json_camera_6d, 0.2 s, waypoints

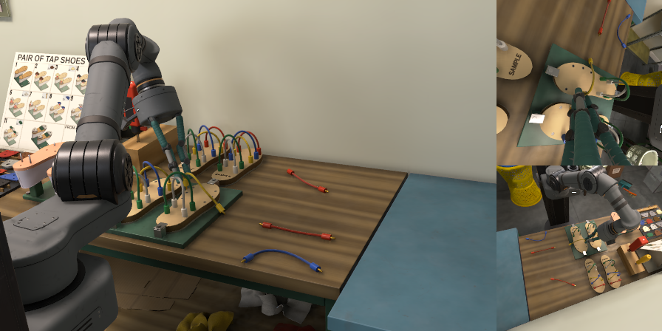R -148 24 1344, 33 94 -7, 54 -25 -80, 13. Base. Camera 598, -6 -92 -39
{"arm": {"position": [-0.148, 0.024, 1.344], "rotation": [0.773, -0.229, 0.591, 0.540, -0.252, -0.803], "gripper": 0.013}, "base": [0.000, 0.000, 0.000]}

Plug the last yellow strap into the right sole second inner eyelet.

{"arm": {"position": [-0.148, 0.023, 1.344], "rotation": [0.774, -0.228, 0.591, 0.541, -0.247, -0.804], "gripper": 0.000}, "base": [0.000, 0.000, 0.000]}
